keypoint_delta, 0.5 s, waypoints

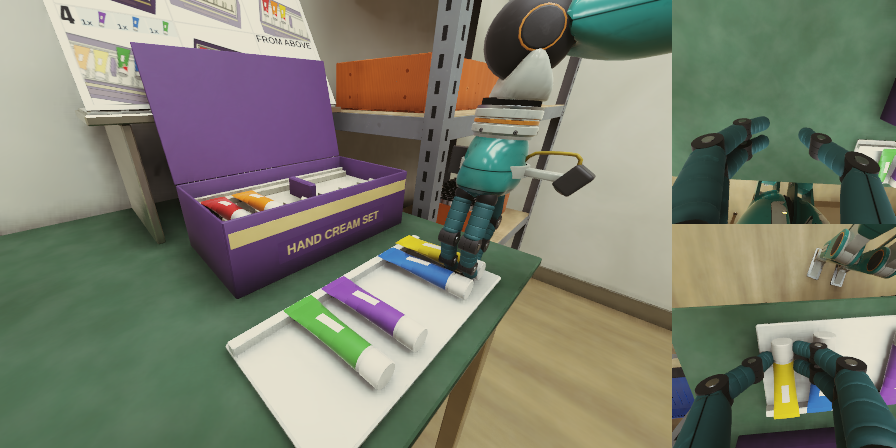R 165 185 293, -5 100 -4, -73 -6 -68, 19, tips 0 -20 145, 12 17 147, -12 17 147. L -297 70 112, 1 100 -1, 72 0 69, 31, tips 0 25 145, 12 -24 146, -12 -24 146. Base. Head -25 25. Camera 214, 0 42 91, 100 0 0

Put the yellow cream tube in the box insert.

R495416501488498489512500512t500522490i500483493m500484493 L500500500503500503497500497t500500500i500500500m500500500 B500500500 E500500
